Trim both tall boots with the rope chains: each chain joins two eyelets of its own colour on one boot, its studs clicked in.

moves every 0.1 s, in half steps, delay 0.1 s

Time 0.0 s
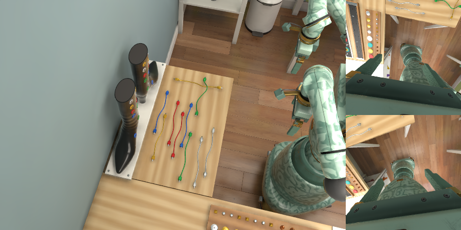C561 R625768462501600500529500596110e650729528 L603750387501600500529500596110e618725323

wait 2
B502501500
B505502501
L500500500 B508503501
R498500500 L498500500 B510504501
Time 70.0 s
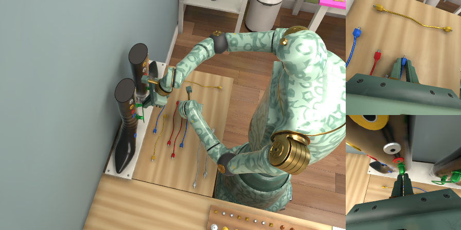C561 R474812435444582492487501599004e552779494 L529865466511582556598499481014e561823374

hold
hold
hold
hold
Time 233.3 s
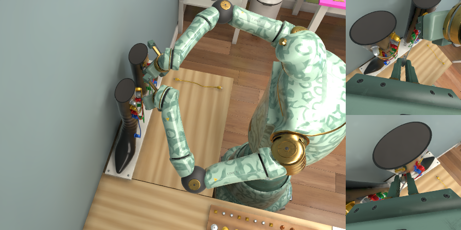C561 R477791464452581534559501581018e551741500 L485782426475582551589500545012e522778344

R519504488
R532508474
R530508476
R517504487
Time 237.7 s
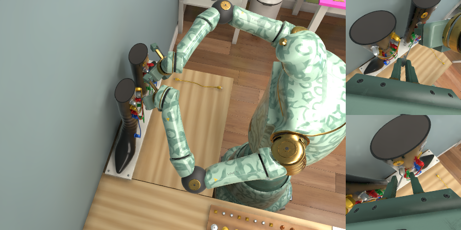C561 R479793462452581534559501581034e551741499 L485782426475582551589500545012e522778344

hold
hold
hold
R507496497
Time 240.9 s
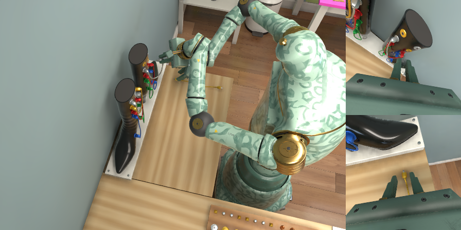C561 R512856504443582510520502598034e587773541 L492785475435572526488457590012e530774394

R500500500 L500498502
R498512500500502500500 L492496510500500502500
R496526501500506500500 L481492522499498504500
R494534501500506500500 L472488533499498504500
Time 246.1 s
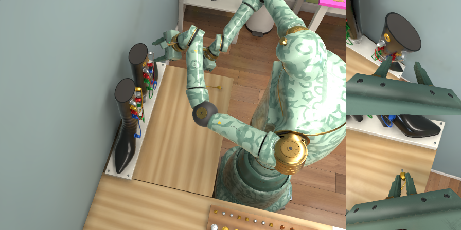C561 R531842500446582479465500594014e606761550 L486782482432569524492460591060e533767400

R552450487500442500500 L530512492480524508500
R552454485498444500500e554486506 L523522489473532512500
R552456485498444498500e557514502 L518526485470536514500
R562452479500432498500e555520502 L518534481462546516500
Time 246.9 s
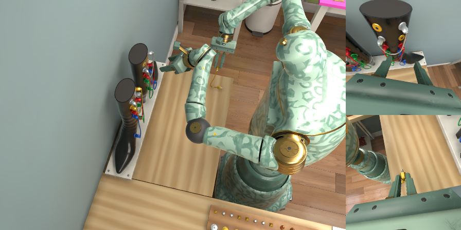C561 R559820492488582444402499519014e629757552 L497795474433567533556515582060e527773387

R548458488500454498500 L522550472444566533500
R526464491500474498500 L524548473446566533500e483488455
R511466496 L524548473446566533500e484484460
R504464499 L522548474447564536500e489486465
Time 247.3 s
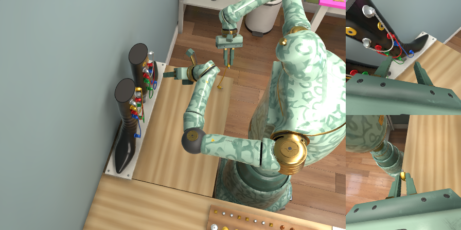C561 R568812490506582443401500489014e629756552 L503806468435565539576558531060e523773377

R502456498 L524548475447564537500e490484469
R499444496500506500500 L526548475449564538500e491482476
R493428492500514500500 L524548475448564540500e492480480
R480424487498524500500 L524548476448564542500e495476487
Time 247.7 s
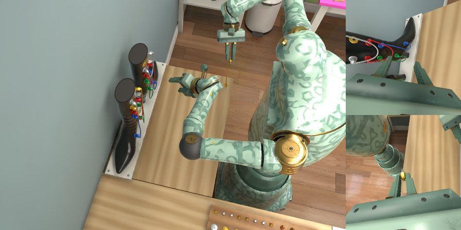C561 R568801489504582443400500493014e631755552 L508817463437563546555578469060e521769370

R467434484498534500500 L524546476450562542500e495476493
R451454479500544500500 L524546476452560543500e497476497
R436474476500554500500 L523544478456556542500e499478506
R422488471500564502500 L520536484464546533500
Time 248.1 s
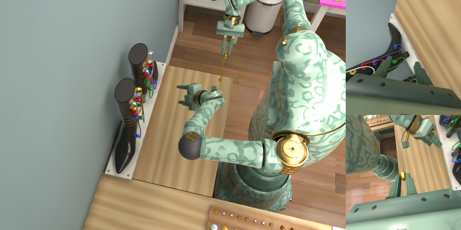C561 R559788485489582444402501521014e629752552 L513827458440561552505568427060e520765368

R411496468500576502500 L516524491474534525500
R405500467500580502500 L516520503476530524500
R402500462500582502500e404446481 L521524515471536530500
R408498463499578504500e396436469 L529530525463546539500
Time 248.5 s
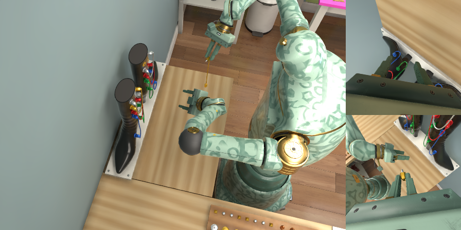C561 R540788478461582459429501570014e616746551 L517833457442559556469547418060e520761371

R417498469499570504500 L536534532457556546500e514512548
R430498474500560502500 L526532540462554545500e513528534
R444498477502548502500 L505524542472538533500e512524527
R457500482502536502500 L492512545484522519500e511516525
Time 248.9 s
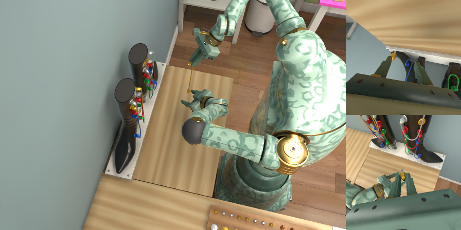C561 R523788472446582482470501596014e594732543 L522841465445558561430508429060e523763382

R468500489500526500500 L487502548494508507500e509514523
R481500494500516500500 L498498545500502502500e510522519
R491498496500508500500 L516494538e511524517
R498498498 L523494526
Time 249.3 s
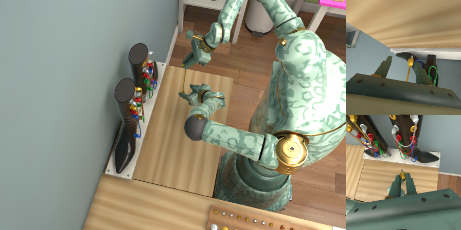C561 R516788470443582492487501599014e584727535 L521841475446557562425500434060e525767387

L515498514
L507498508
hold
hold
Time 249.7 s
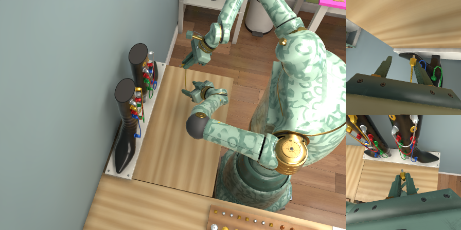C561 R516788469443582492488501599014e583727534 L524841478446557562425500434060e527769390

hold
hold
hold
hold
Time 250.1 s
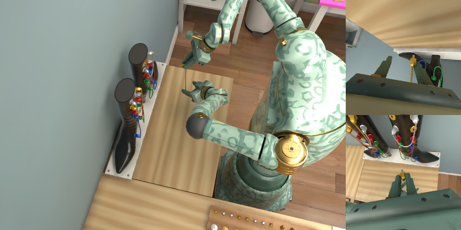C561 R516788469443582492488501599014e583727534 L524841478446557562425501434060e527769390

hold
L502500498500500500460
L502500498500500500460
L500500500500500500460
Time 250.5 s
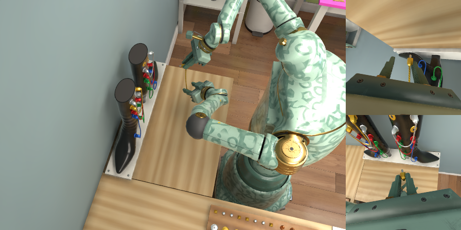C561 R516788469443582492488501599014e583727534 L524841478446557562425501434030e527769390

L500498500500500500480
hold
hold
hold
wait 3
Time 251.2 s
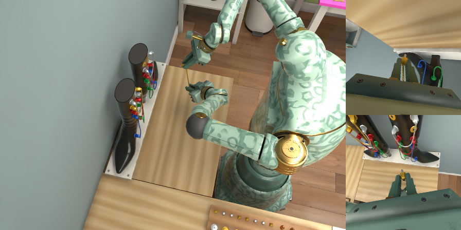C561 R516788469443582492488501599014e583727534 L524841478446557562425501434012e527769390

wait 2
R498500502 L497492497506494493500
R492500507 L492482492512484482500
R485500511 L483466484522472466500
R480500516 L476452478531460452500
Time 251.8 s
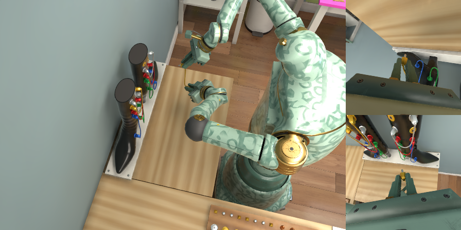C561 R515788471443582492488501599014e583727535 L523838477447559561432512428012e526769388

R475500519 L471442475537450443500
R473500521500500502500 L467438474540444439500
R473500523500498502500 L467438472540442439500
R473500523 L469436473540440437500e491498449
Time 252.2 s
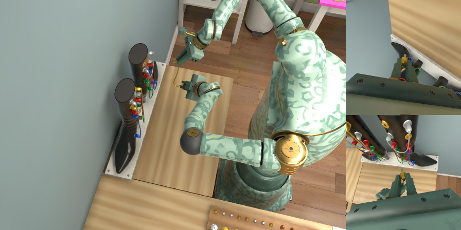C561 R509788475443582492487501599014e583729536 L516825471451565558479556420012e521769375

R473500523 L469438473538438439500e493492458
R471500522 L469438473536436440500
R473502523 L471438473535436442500
R473500523502498502500 L469436473535434442500
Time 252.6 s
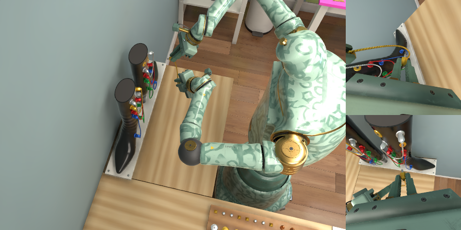C561 R502789480443582491487501599014e583731536 L509812465456571555544571445012e520768365

R473500523 L471438473533434444500
R473500523 L471436475531432443500
R473500523 L473438476530430445500
R471500522 L473436476530428445500
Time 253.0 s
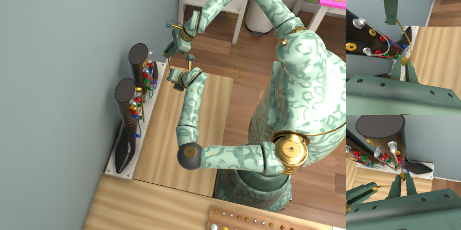C561 R496789485442581491486501599014e582734537 L502798459460576551587549495012e519765360

R473500521500498502500 L473438476528430447500
R475500519 L475442476525434452500
R480500516 L480452481518446463500
R487500512500500500500 L488468489512462474500
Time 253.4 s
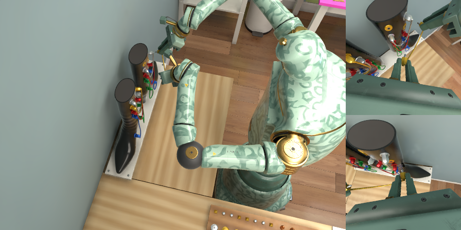C561 R490789489442581490485501599014e581736536 L496785454465581547587510548012e518757357

R495498505 L495482495507480487500
L498492498503492497500
hold
hold
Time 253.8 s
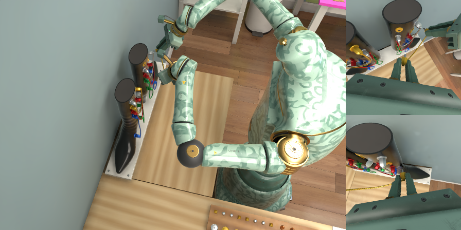C561 R489789490442581490485501599014e580736536 L495782453466582546580500560012e518753357

hold
hold
hold
hold
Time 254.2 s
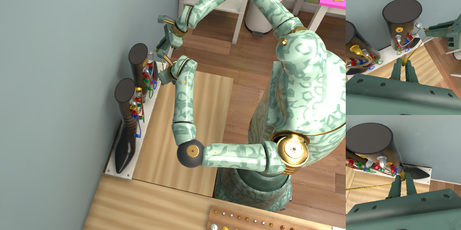C561 R489789490442581491485501599014e580736536 L495782453465582546580500560012e518753357

hold
R489502494
R477506483
R475508472
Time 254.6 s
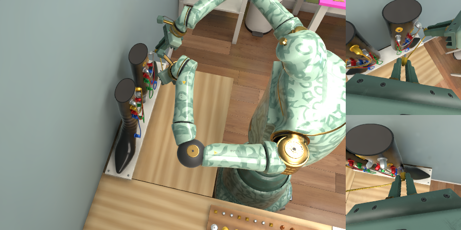C561 R487790489442581490485501599014e579736535 L495782453465582546580500560012e518753357

R483506466
R494502464
R503498470
R500498480
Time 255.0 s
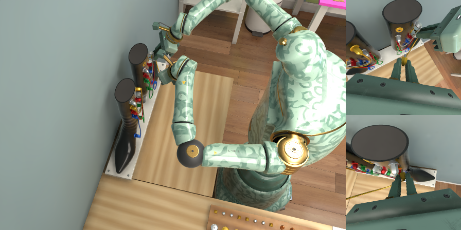C561 R484791482442581491485501599014e573736531 L495782453465582546580500560012e518753357

R494498490
R489498495e492494490
R488498499
R488498497
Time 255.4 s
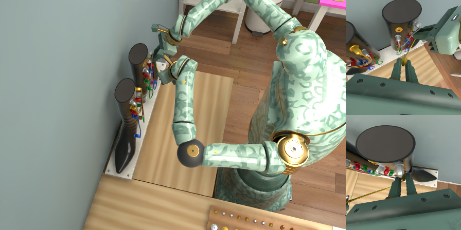C561 R483791481442581491485501599014e572735529 L495782453465582546580500560012e518753357

R492498498
hold
hold
hold
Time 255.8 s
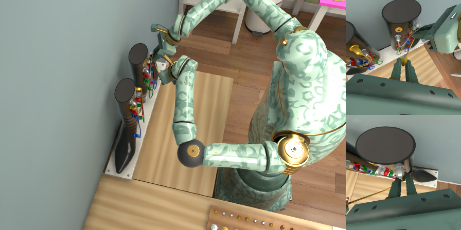C561 R482791481443582491485501599014e571735528 L495782453465582546580500560012e518753357

hold
hold
R492498498500498502510
R492498498500498502504
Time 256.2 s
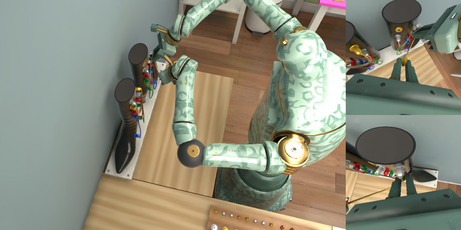C561 R482791480443582491485501599014e571735528 L495782453465582546580500560012e518753357

hold
hold
hold
hold
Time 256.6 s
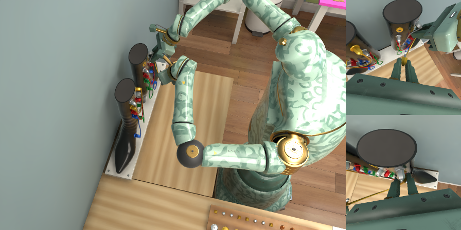C561 R481791480442581490484501599018e571735528 L495782453465582546580500560012e518753357

R512502501
R532508503
R540508505
R526504504
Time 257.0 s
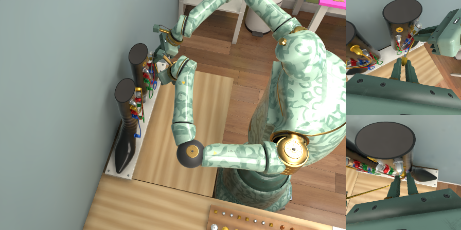C561 R485792481442581490484501599018e573735530 L495782453466582546580500560012e518753357

hold
hold
hold
hold
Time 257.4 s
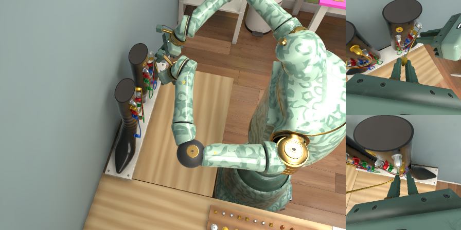C561 R487792481442581490484501599018e575736532 L495782453466582546580500560012e518753357

hold
hold
hold
hold
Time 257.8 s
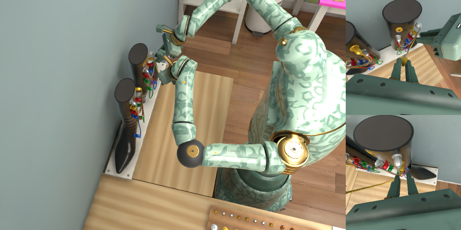C561 R487792481442581490484501599018e575736532 L495782453465582546580500560012e518753357

hold
R502500500500500500490
hold
hold
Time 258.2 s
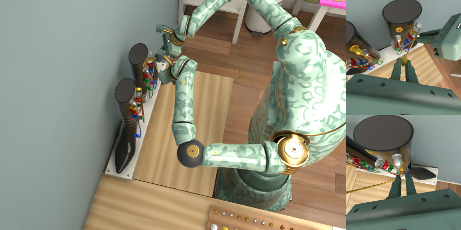C561 R487792481442581490484501599006e575736532 L495782453465582546580500560012e518753357

hold
R498498498
R494498499
R486498497
R478498497
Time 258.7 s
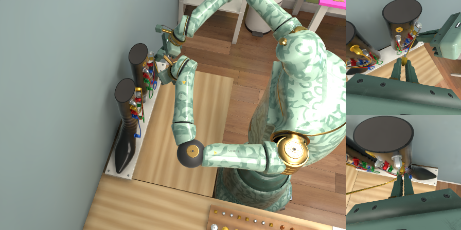C561 R486792481442581490484501599006e574736531 L495782453465582546580500560012e518753357

R474494498
R474496498
hold
R486498499
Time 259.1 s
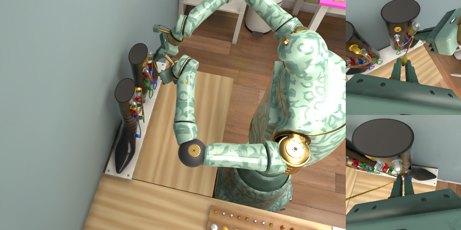C561 R485792481444582490484501599006e572736529 L496781453465582546580500560012e518753357

R492498498
R494500499
hold
hold
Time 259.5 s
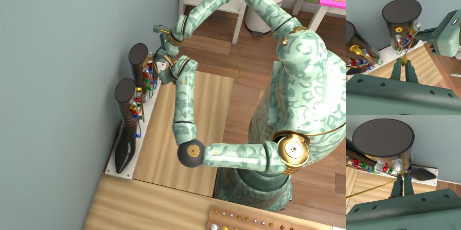C561 R485792481443582490484501599006e573736530 L495782453465582546580500560012e518753357

hold
R492498498
hold
hold
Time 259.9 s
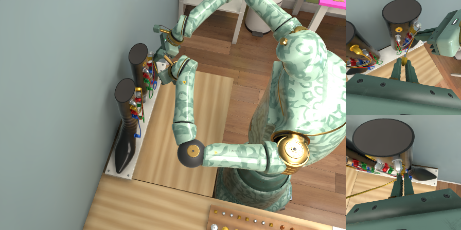C561 R485792481443582490484501599006e573736530 L495782453465582546580500560012e518753357

hold
hold
R494498499500500502528
hold
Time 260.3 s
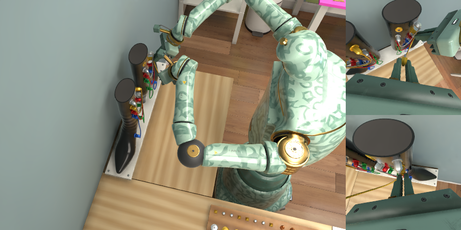C561 R485792481443582490484501599006e573736530 L495782453465582546580500560012e518753357

hold
hold
hold
hold
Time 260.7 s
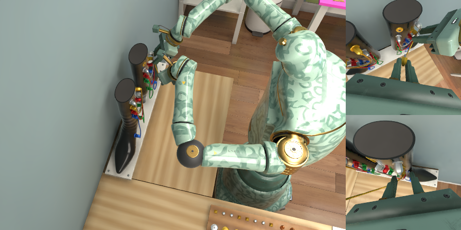C561 R484792481442581490484501599034e572736530 L495782453465582546580500560012e518753357

R504498499
R514494501
R527486506500500502500 L496498499500496500500
R546472512499496506500 L484498500502488500500
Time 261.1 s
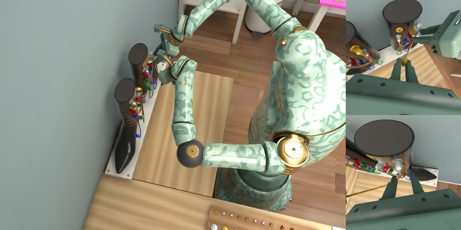C561 R486791481442581490484501599034e573736531 L494782453465582546580500560012e518753357

R557454521497488512500 L467496501503476503500
R554430532495478521500e588502556 L449496499505464505500
R549420537494472527500e600512557 L445496498505460505500
R542422534492472527500 L459494499503470505500
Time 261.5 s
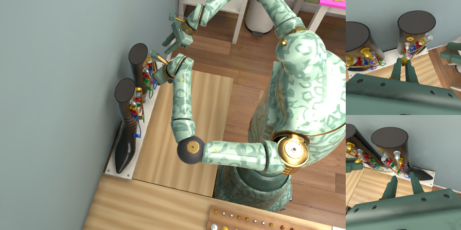C561 R497779487434573481473501596034e588735540 L486782453455580540565500576012e518752360

R529434527491476523500 L476496499501482504500
R517458516495484515500
R508480508496492507500
L500498498
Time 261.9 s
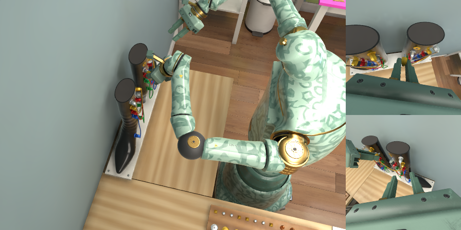C561 R503768492428561467459500591034e603740548 L481781453449579535556500583012e519751363

L500498500
hold
hold
hold
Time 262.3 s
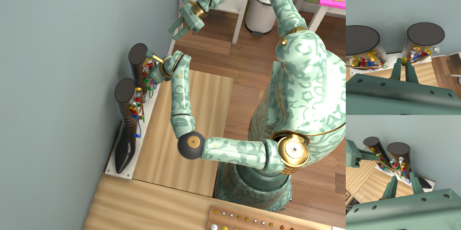C561 R503767492428561466458501591034e604740548 L481781453449579535556500583012e519751363

hold
hold
hold
L501504513
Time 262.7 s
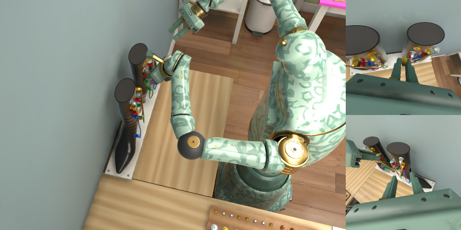C561 R503767492428561466458501591034e604740548 L481781453449579535556500583012e519751363

L502510529
L503516544
L500516549500498498500
L494510538
